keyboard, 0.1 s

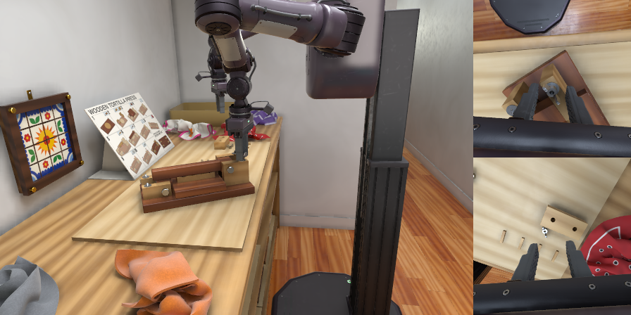R -82 270 1457, 0 100 0, -32 0 95, 38. L 4 327 991, 0 100 0, -33 0 -94, 38. Base. Camera 1279, -1 32 95, 100 4 0

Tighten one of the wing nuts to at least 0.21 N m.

L> q12
